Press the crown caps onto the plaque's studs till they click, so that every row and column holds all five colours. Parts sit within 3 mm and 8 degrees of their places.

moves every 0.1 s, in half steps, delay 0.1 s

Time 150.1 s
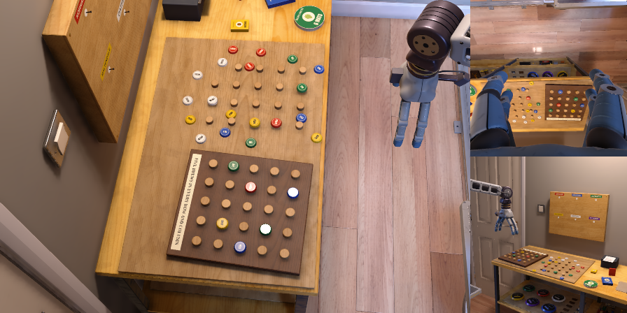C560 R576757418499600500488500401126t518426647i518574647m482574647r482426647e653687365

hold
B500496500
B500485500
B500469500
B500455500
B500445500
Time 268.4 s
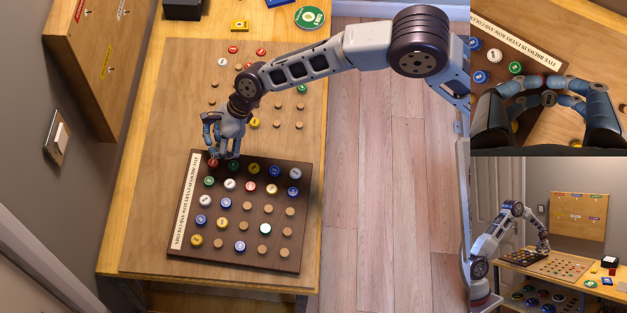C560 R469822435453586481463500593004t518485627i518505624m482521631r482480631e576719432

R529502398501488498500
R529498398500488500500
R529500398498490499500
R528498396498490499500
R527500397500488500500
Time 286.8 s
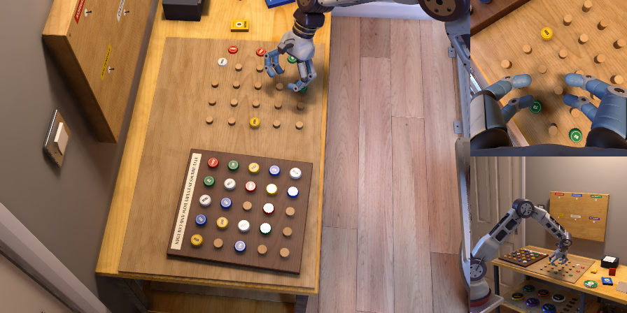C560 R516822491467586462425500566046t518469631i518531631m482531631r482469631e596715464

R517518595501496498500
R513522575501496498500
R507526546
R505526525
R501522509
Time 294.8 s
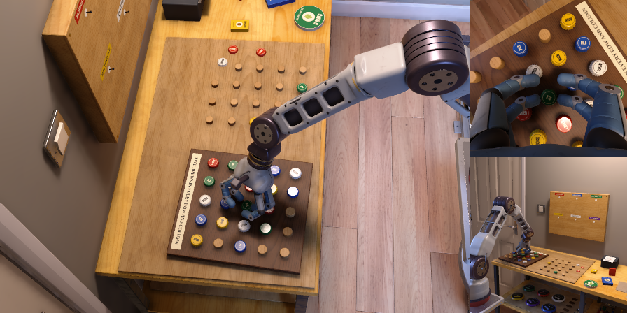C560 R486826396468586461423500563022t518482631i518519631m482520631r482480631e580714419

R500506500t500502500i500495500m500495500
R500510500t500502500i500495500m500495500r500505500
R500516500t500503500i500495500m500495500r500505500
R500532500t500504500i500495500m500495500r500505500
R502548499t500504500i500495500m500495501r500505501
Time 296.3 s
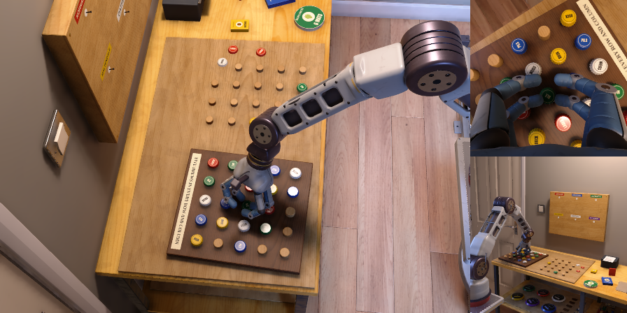C560 R486826397470587461421500561021t518481631i518518630m482520631r482481631e580714419

R535482571498470499500t500491501i500509500r500493499
R541488586498466499500i500506500m500501499r500498498
R545492593500466500500
R546496596500466500500t500500499
R546498596500466500500t500500499
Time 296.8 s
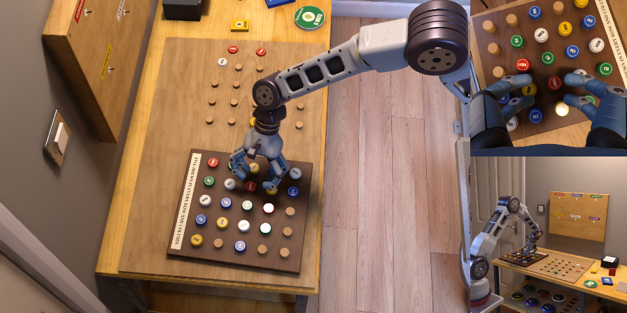C560 R496822416481586454408500538046t518469632i518530631m482531631r482469631e583713430

R544502595500466500500
R546502596501466498500
R546502596501464498500
R546500597501464498500
R546500597500466500500
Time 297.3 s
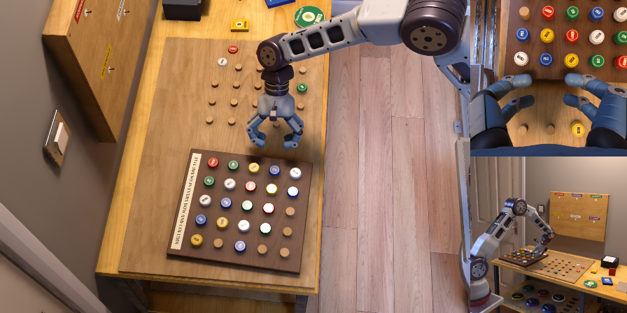C560 R509822441496587450400500508046t518469631i518531631m482531631r482469630e584715444

R546500597500466500500
R546500596501466498500
R544502597501466498500
R546504597501466498500
R544506595500466500500
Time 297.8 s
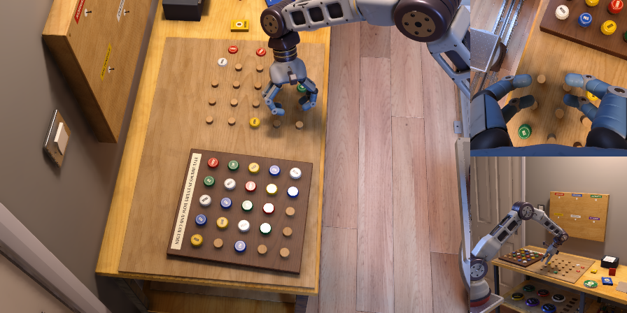C560 R521822467511587451403500477046t518469631i518531631m482531631r482469630e584721456

R538512581500470500500
R531520564500474500500
R519526539501484498500
R510526522501492498500
R502522507
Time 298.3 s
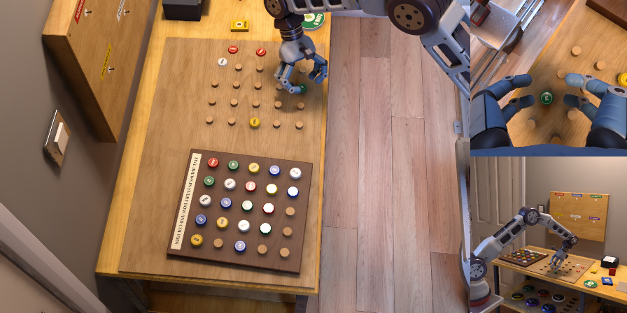C560 R531826486523586455411500454046t518469631i518531631m482531631r482469630e584727466

R499516502
hold
hold
R501500498
hold
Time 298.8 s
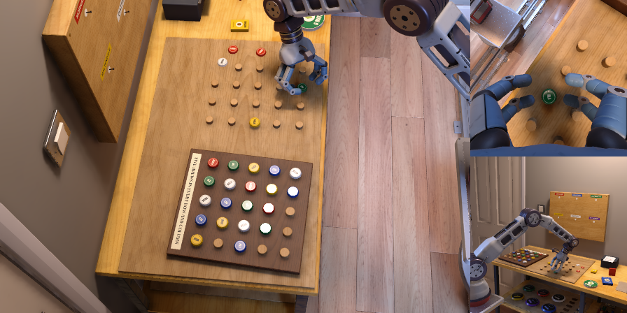C560 R531830487524586456412500453046t518469631i518531631m482531631r482469630e583729467

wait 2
R500512500t500502500i500497500m500497500r500503500
R501522498t500505500i500493500m500493500r500507500
R501524498t500509500i500490500m500490500r500510500
R500514500t500511500i500488500m500488500r500511500
R500508500t500510500i500490500m500490500r500510500
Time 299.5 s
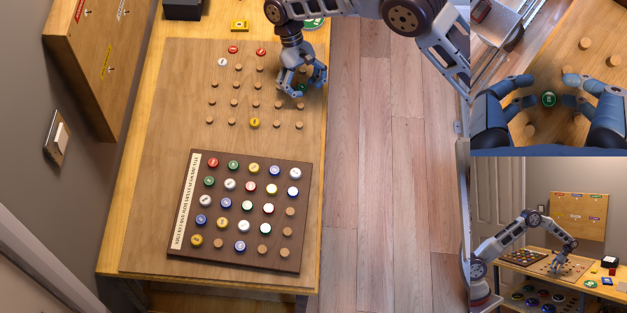C560 R531833487524586456412500453036t518474631i518526631m482525631r482475630e582731467

Rt500507500i500495500m500495500r500505500
Rt500497499i500500499m500498499r500501499
Ri500497498m500494497r500505497
R500498500t500498497i500492495m500489494r500511494
R500492500t500505496i500486493m500484491r500516492
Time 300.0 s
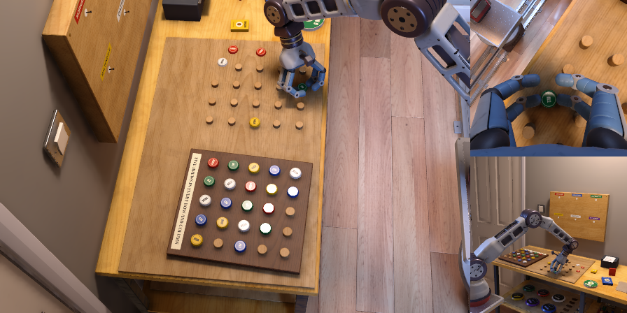C560 R531834487524586456412500453022t518480630i518517630m482520631r482480631e582731467

R500480500i500489494m500483491r500517491
R499468498i500494497
R497460489t500501500i500499500
R496462478
R497476482
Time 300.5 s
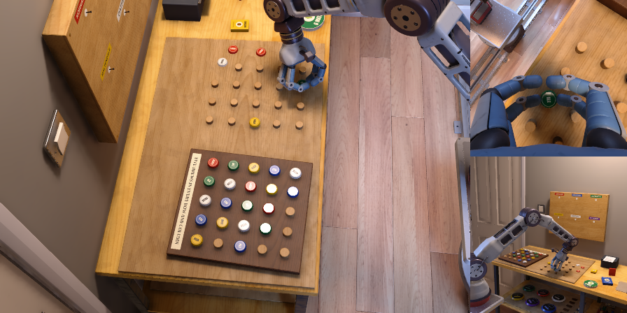C560 R531828486524586456412500453004t518484626i518505623m482520631r482480631e583728466

R498490493
hold
hold
R498496480
R496490459
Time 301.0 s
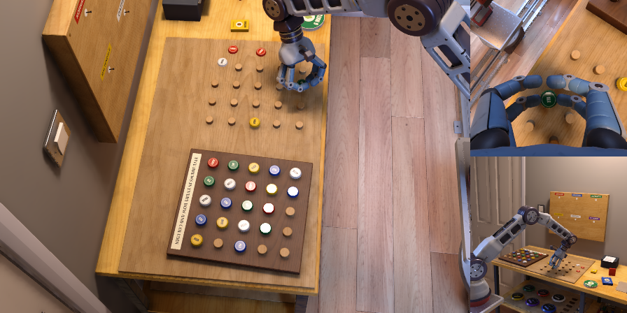C560 R530825483524586456412500453005t518484627i518505624m482520631r482480631e584726464

R491488433
R488490415
R485494397
R484496388
R482498386
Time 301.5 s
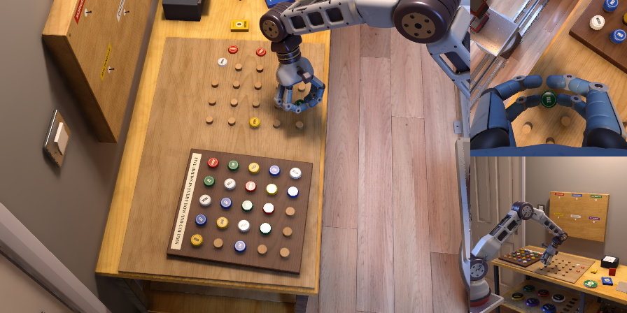C560 R528822462524586456412500453005t518484627i518505624m482520631r482480631e584720454

R484498387
R484500387
R484500387
R484500388499500502500
R484498388
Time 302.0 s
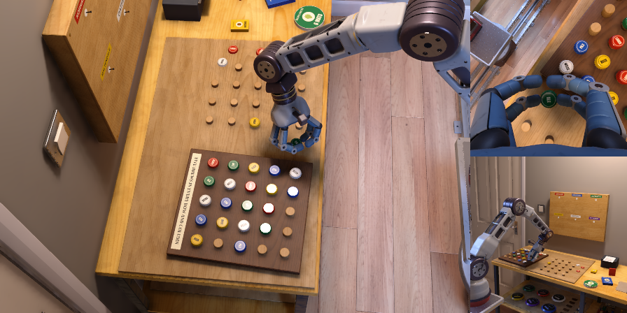C560 R523822432524586456412500453005t518484627i518505624m482520631r482480631e583715439

R484500387500500500500
R484500387
R484500387
R484500387
R482500386
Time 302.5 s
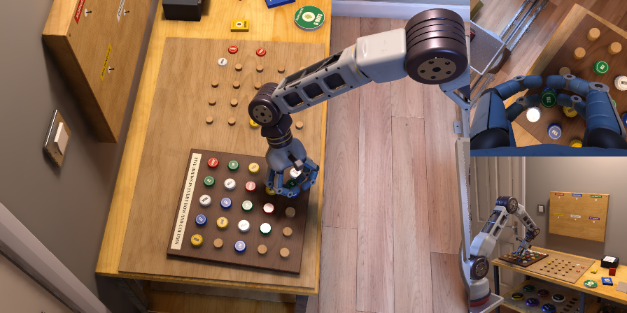C560 R519822402524587456412500453005t518484627i518505624m482520631r482480631e581713424

R482500388
R482500388
R485502391
R487500406
R491500428
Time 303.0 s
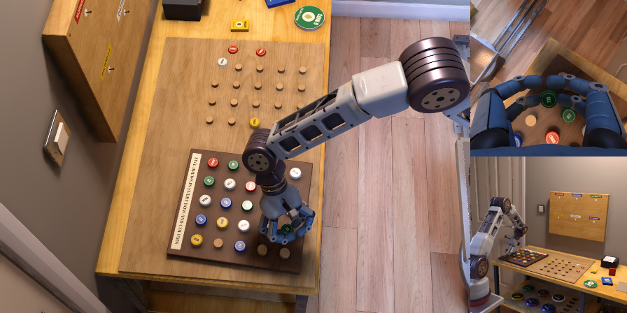C560 R515822373524587456412500453005t518484627i518505624m482520631r482480631e578716410

R493504454
R497512474
R497514491
R499512498
R500508500
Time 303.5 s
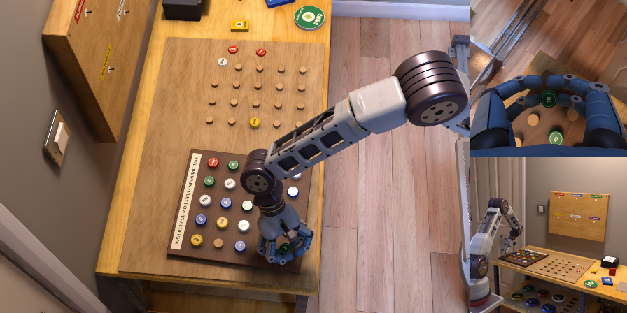C560 R514824364524586456412500453005t518484627i518505624m482520631r482480631e577718404

hold
hold
hold
R498510499i500501501m500485492r500515492
R497522497t500499502i500506504m500490496r500510496
R499524498t500498503i500511506m500496499r500504499
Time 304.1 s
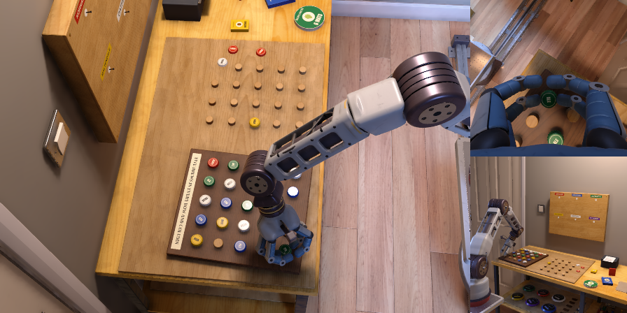C560 R514826364524586456412500453005t518484627i518505625m482520631r482480631e576719404

R500516500t500497504i500512506m500499500r500502500
R500510500t500498502i500509503
Rm500498499r500503500
hold
R500502500
Rt500498500i500502500m500499499r500502499
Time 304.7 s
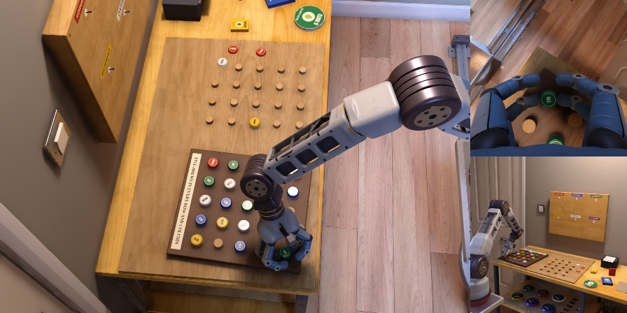C560 R513829364524587456412500453021t518481630i518518630m482520631r482480631e574721404

Rt500495500i500505500m500503499r500499499
R500498500r500498499
R500490500t500497500i500503500m500503500
R499480502r500498499
R499484502r500499500
hold
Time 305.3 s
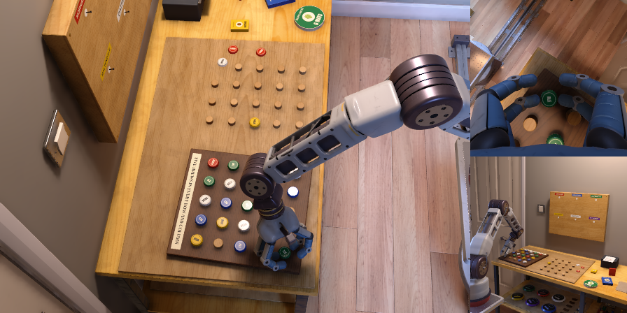C560 R513827364524586456412500453030t518477630i518523631m482523630r482478630e575720404

hold
R501498498t500503500i500498500m500499500r500501500
Rt500506500i500495500m500495500r500505500
R501498498
Ri500495500m500495500r500505500
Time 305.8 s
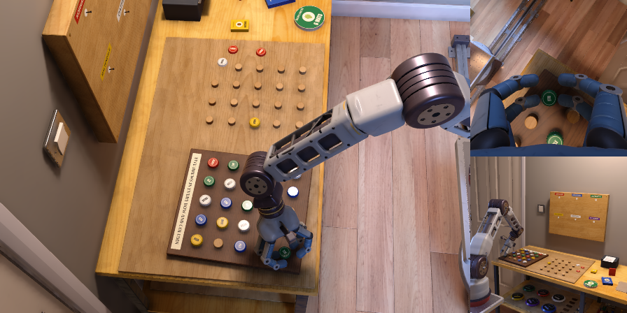C560 R513826364524586456412500453024t518480630i518520631m482521630r482479630e575719404

Rt500502500i500495500m500495500r500505500
R500502500t500502500i500495500m500496500r500505500
R500508500t500502500i500495500m500495500r500505500
R500518500t500503500i500495500m500495500r500505500
R500532500t500504500i500495500r500505500
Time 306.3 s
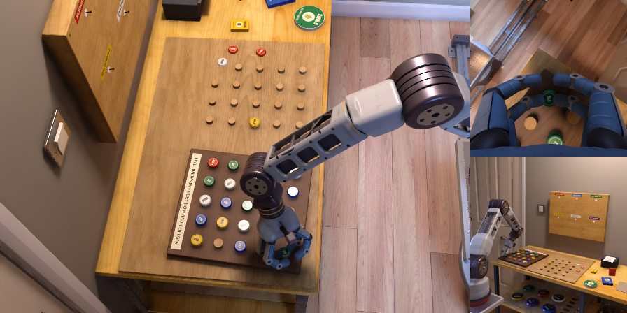C560 R513827364524586456412500453013t518484631i518513631m482514630r482487630e575720404

R500544500t500504500i500495500m500496501r500504501
R502544501t500504500i500495500
Rt500504500i500495500
Rt500504500i500496500r500501504
Rt500504500i500497500
